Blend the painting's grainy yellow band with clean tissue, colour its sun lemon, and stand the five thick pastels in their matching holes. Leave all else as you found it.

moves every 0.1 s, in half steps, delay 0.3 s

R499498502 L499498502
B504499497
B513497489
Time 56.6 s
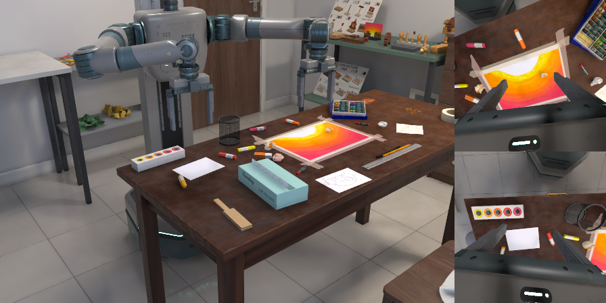C525 R468654621500600500590500544128e384597632 L585653672500600500590500544128e597595756

B525495479
R497504494 B536493471
B543491466
B544491465
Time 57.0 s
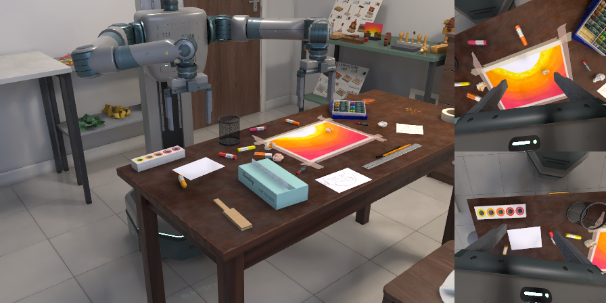C525 R464653615500600500591500541128e381597629 L583653663500600499591500541128e598595746

B540491467
L497492507 B532493473
B521496482
B508498492
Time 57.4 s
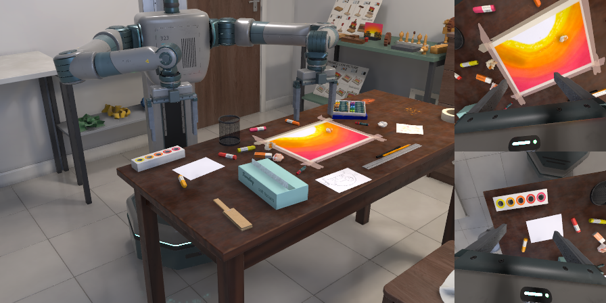C525 R451655593500600501595500531128e370598617 L574654629500600501595500531128e597595711

hold
hold
hold
hold
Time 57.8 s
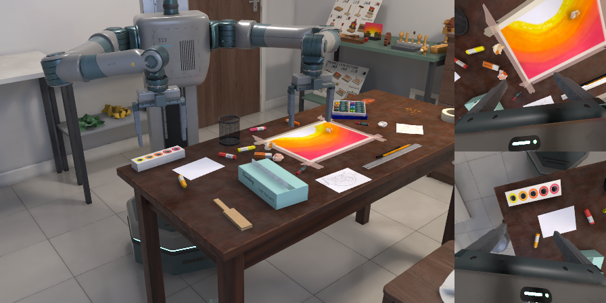C525 R446654588500600500596500528128e365597613 L570653620500600500596500528128e596595701

hold
hold
hold
hold
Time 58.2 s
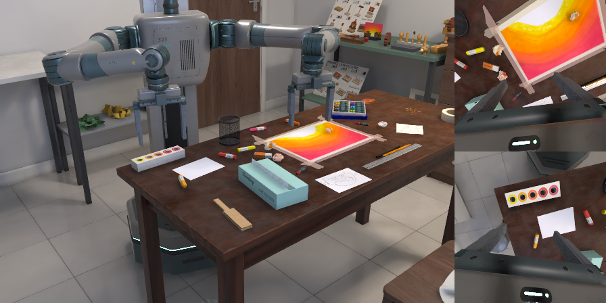C525 R446654588500600500596500528128e365598614 L570654620500600500596500528128e596595700

hold
hold
L533500526500510500460
L566502551500520500460
L600502575500528500460
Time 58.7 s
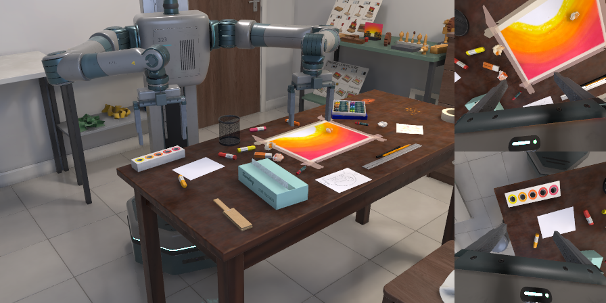C525 R446654588500600500596500528128e365597614 L570653620500600500596500528128e596595701

L613502584500532500464
L618504588500534500500
Re505502498 L618504588500534500500e532500594
L618502588500534500500
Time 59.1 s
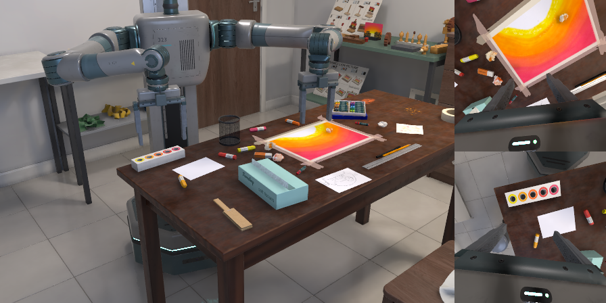C525 R446654588500600500596500528128e365597614 L581654627500600500598500518070e602596712

L618502588501534498500
L620504589501534498500
L620506589501534498500
L620508589500534500500
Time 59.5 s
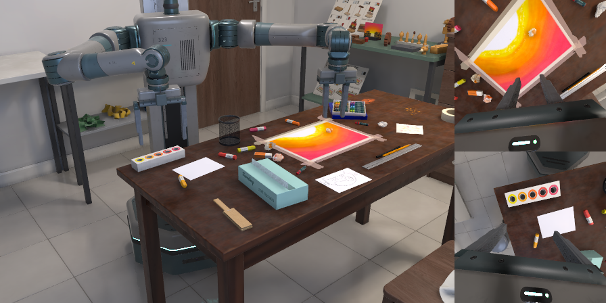C525 R446654588500600500596500528128e365597614 L600655641499600500600501499052e607596728

L618510588500534500500
L618512588501534498500
L618516588499534497500
L616520588499534497500e505500549
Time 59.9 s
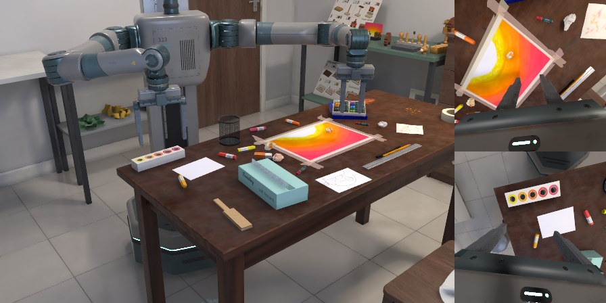C525 R446654588500600500596500528128e365597614 L619656655499600500598501480052e609597740

L613526586499534497500e504500540
L606532580501532498500e502500529
L595538571501530498500
L578544558501526498500
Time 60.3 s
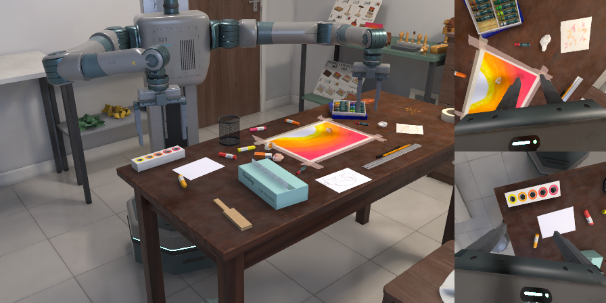C525 R446654588500600500596500528128e365597614 L638659669499600500593501462052e610598750

L561550547501524498500
L543550534499520497500
L526546523499516497500
L512532513
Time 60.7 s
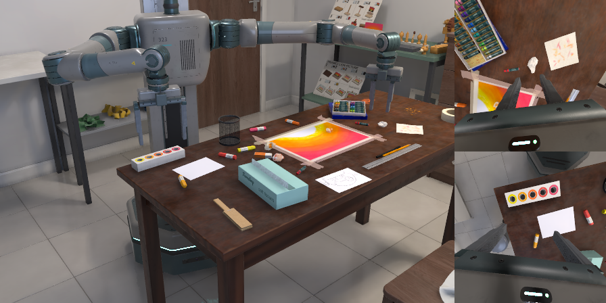C525 R446654588500600500596500528128e365598614 L653666679499600500585501448052e610599753

L504516506
hold
L497500501500500500500
L497498501
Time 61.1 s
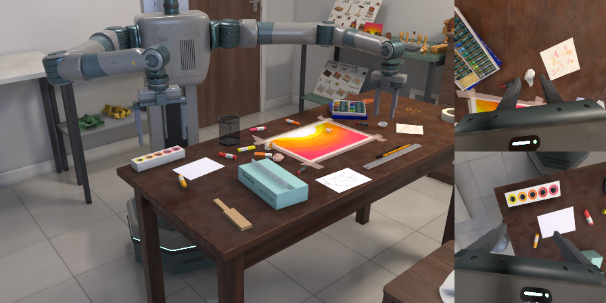C525 R446654588500600500596500528128e365598614 L658673683500600500581500441052e610600753

hold
L497498501
L494514500
L492530499
L492538499
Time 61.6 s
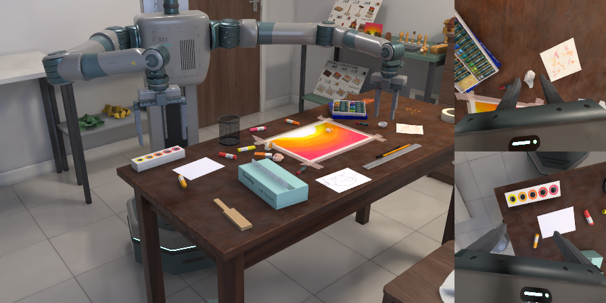C525 R446654588500600500596500528128e365598614 L658674683500600500581500441052e610601753

L494534500
L497524501
L497514501
hold
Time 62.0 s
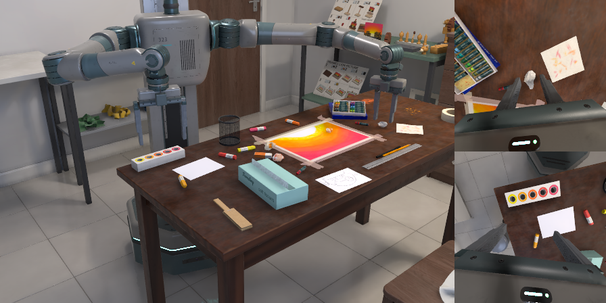C525 R446654588500600500596500528128e365598614 L657679683500600500581500441052e609602753

L497502501
hold
L497498501500500500482
hold
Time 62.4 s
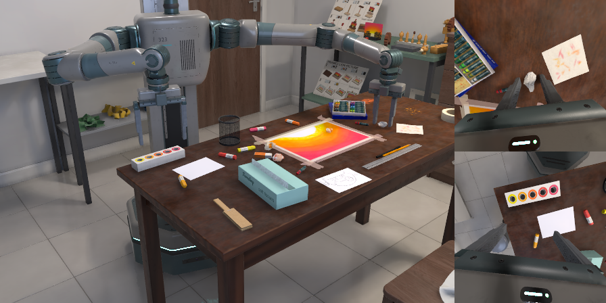C525 R446654588500600500596500528128e365598614 L657682683500600500581500441052e609603753

hold
hold
L497496501500500500466
hold
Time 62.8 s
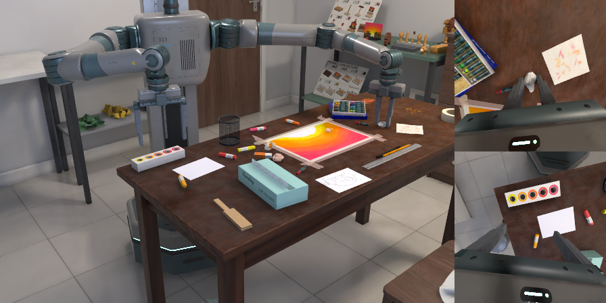C525 R446654588500600500596500528128e365598614 L657682683500600500581500441034e609603752

hold
hold
L496492500
L481468504
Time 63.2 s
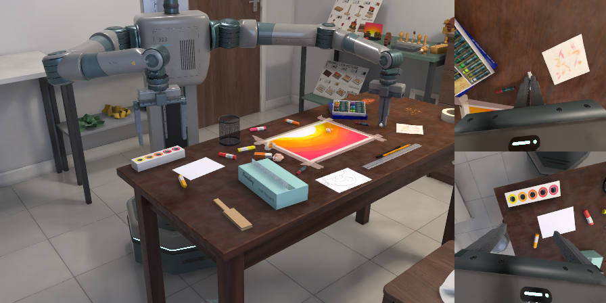C525 R446654588500600500596500528128e365598614 L657682683500600500581500441004e609603752

L459440506
L428428509500502500500
L399430512500502500500
L376444515
L365458517499502502500
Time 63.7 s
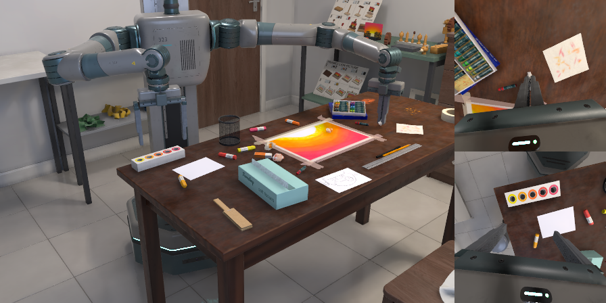C525 R446654588500600500596500528128e365598614 L654677683500600500581500441004e609601757

L358472518
L355484519501502503500
L354494519501502503500
L354502517
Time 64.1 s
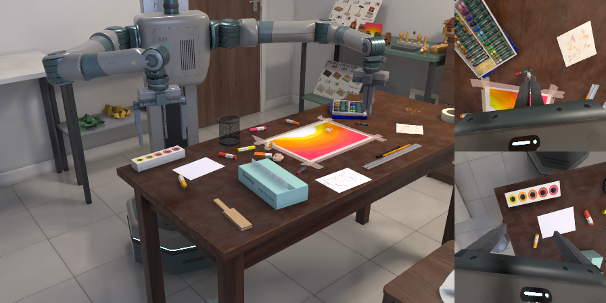C525 R446654588500600500596500528128e365598614 L635668685501600500580499440004e609598767

L361512517501502503500
L369522516
L385532516501502503500
L401538513
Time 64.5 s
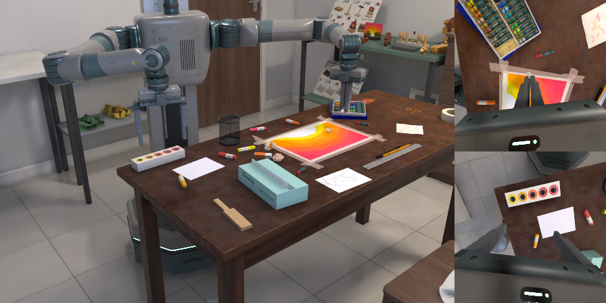C525 R446654588500600500596500528128e365598614 L613667687501600500579499439004e608598773

L421542510499502502500
L441544507
L462542505
L477536504
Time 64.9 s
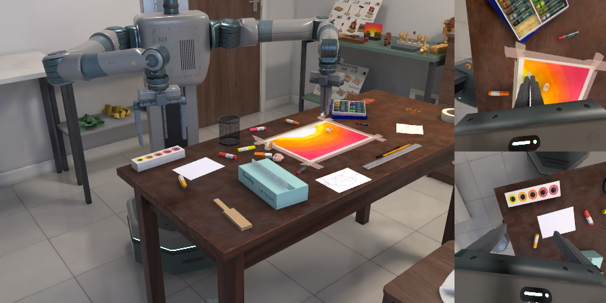C525 R446654588500600500596500528128e366598614 L595673689501600500579500438004e608598773

L489524502
hold
hold
hold
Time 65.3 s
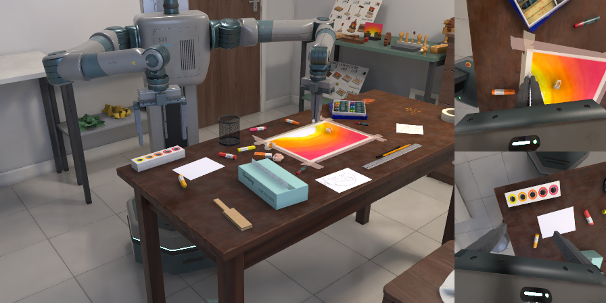C525 R446654588500600500596500528128e366598614 L590679690500600500578500438004e608599772

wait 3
L497496501
hold
hold
L497500501
L497508501
L500512478
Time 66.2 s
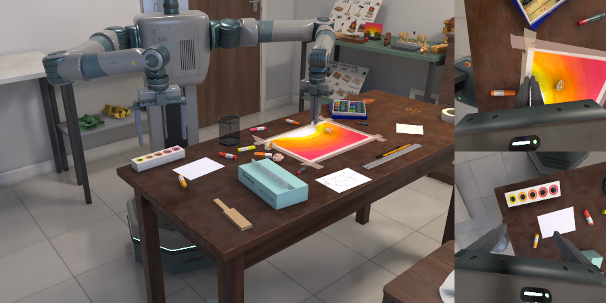C525 R446654588500600500596500528128e366598614 L589680690500600500578500438004e608599772

L505512438
L498506399
L481504377
L451502376
L421500388
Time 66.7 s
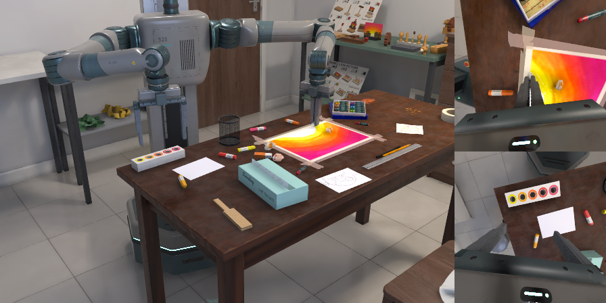C525 R446654589500600500596500528128e366598614 L590682685500600500578500438004e609602764

L396498408
L378500434
L365500461
L359500486
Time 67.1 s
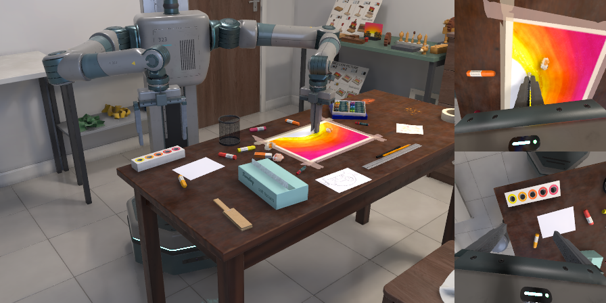C525 R446654588500600500596500528128e366598613 L583682666500600500578500438004e609607744

L356500500
L355502504
L402502503
L485502505
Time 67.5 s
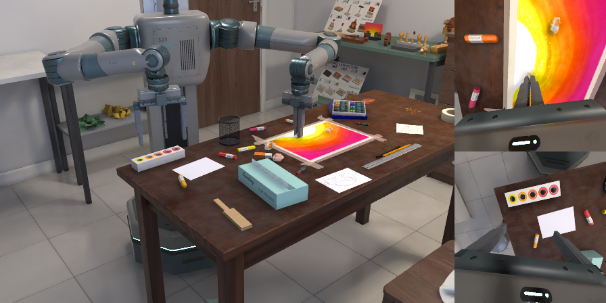C525 R446654588500600500596500528128e366597614 L562682659501600500578499438004e606611730

L565502504
L618502499
L645502502500500500500
L651502520
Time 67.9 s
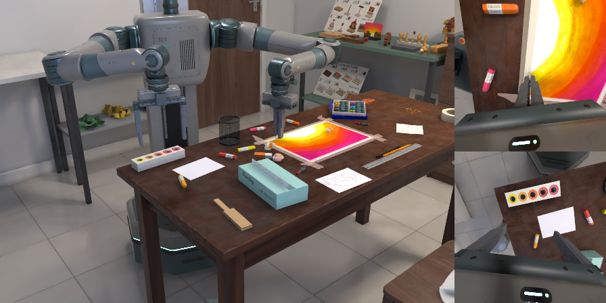C525 R446654588500600500596500528128e366597614 L550682659500600500578500438004e605613726

L645502545
L636502576
L616502605
L590502629
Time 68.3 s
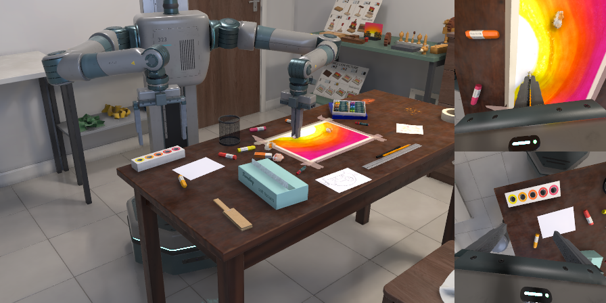C525 R446654588500600500596500528128e365597614 L571682660499600500578501438004e608610739

L553502645
L519502655
hold
L508502529
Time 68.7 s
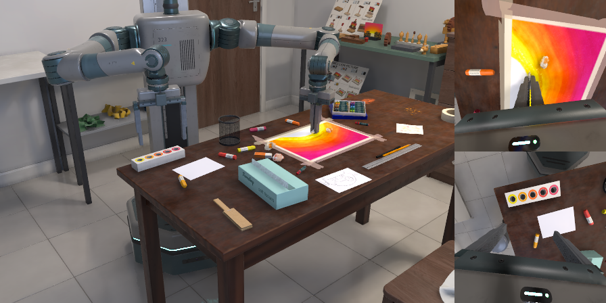C525 R446654588500600500596500528128e365598614 L588682675499600499578500438005e609604761

L508502445
L495502391
L469502370
L438502371
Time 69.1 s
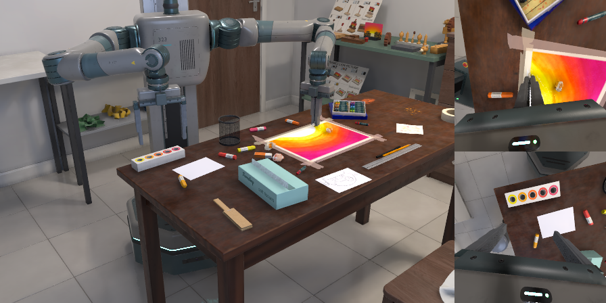C525 R446654589500600500596500528128e366598614 L591682688500600499578500438004e608601769

L409500386
L387500403
L370500431
L357500464
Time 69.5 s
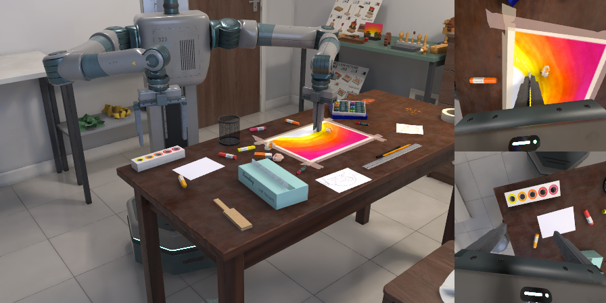C525 R446654588500600500596500528128e366598613 L586683669500600501578501438004e609609748

L349500491
L347502503
L370502508
L414502507
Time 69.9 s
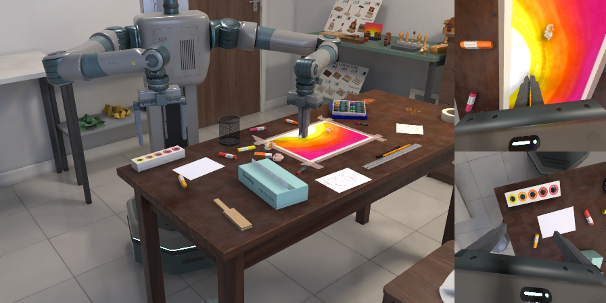C525 R446654588500600500596500528128e366597614 L567683658501600500578500438004e606614732

hold
hold
hold
hold
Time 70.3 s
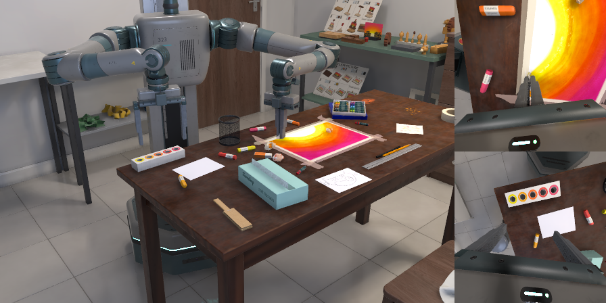C525 R446654588500600500596500528128e366597614 L548683659501600500578499438004e603618723

hold
L516502502
L554502499
L592502495
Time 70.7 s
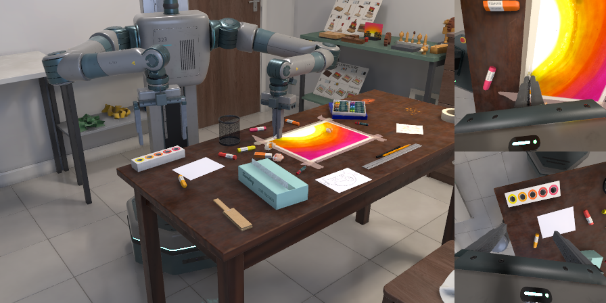C525 R446654588500600500596500528128e366597614 L547683659500600500578500438004e603618722

L619502490
L630502496
L633502511
L630502535
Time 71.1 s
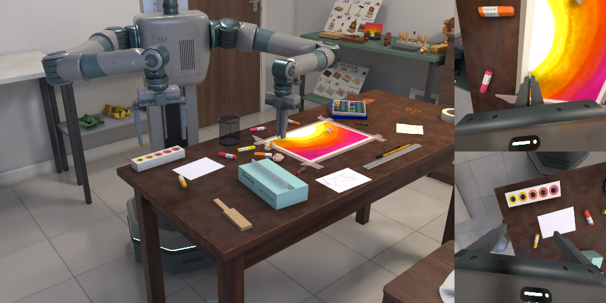C525 R446654588500600500596500528128e365597614 L555683658499600500578501437004e605616728

L623502560
L610502583
L594502601
L576502615
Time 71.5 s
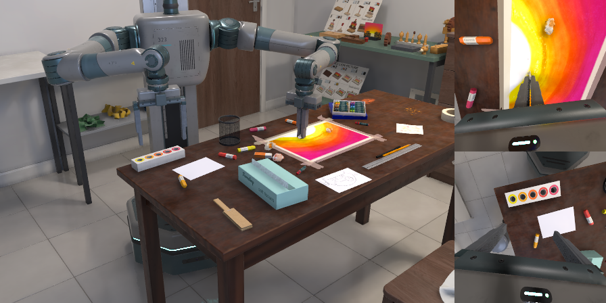C525 R446654588500600500596500528128e365598614 L575682659499600500578501438004e608612741

L557502625
L536502634
L516502641
L506502601
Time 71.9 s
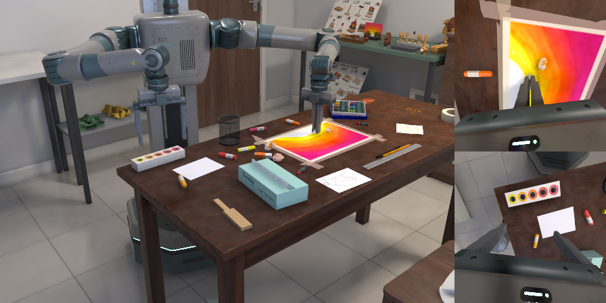C525 R446654588500600500596500528128e365598614 L590683674500600499578500438005e609606760

L508502523
L506502445
L494502393
L472502371
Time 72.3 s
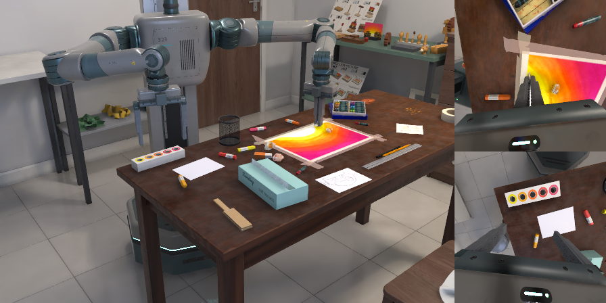C525 R446654589500600500596500528128e366598614 L593682692500600499578499438005e607599775

L447502370
L423500376
L402500387
L383500408
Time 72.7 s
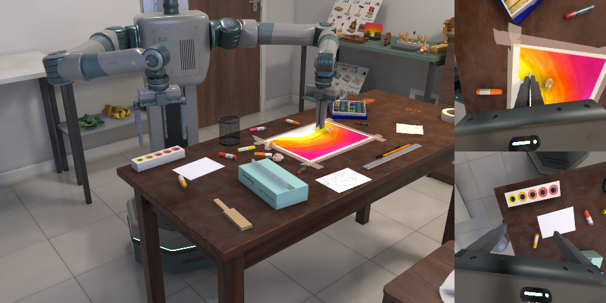C525 R446654588500600500596500528128e366598613 L592683677500600501578501438004e609608756

L368500436
L359500465
L353502493
L351502509
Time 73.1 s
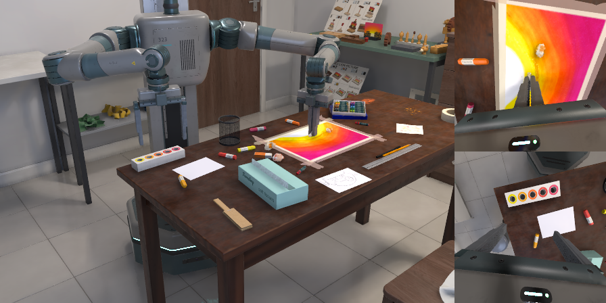C525 R446654588500600500596500528128e366598614 L578683659500600501578500438004e607615737

L350502517
L394502513
L478502502
L559502493
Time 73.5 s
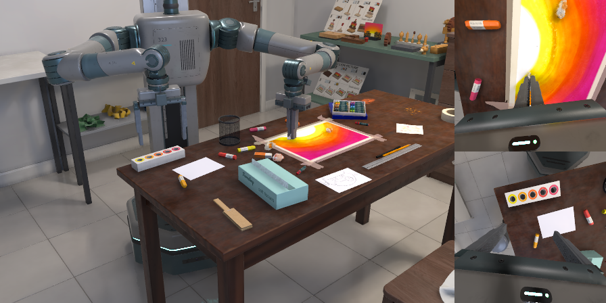C525 R446654588500600500596500528128e366597614 L553683657501600500578499438004e603621725

L611502485
L637502489
L646502500
L643502523
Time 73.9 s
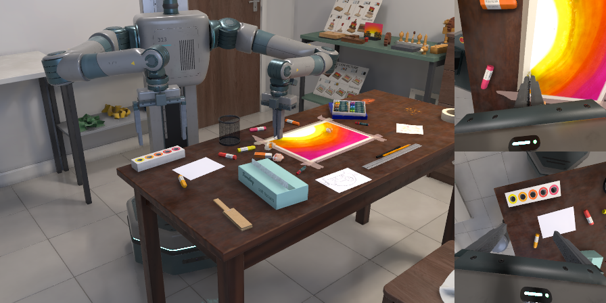C525 R446654588500600500596500528128e365597614 L552682657500600500578501437004e603621725

L636502552
L625502580
L613502601
L597502617
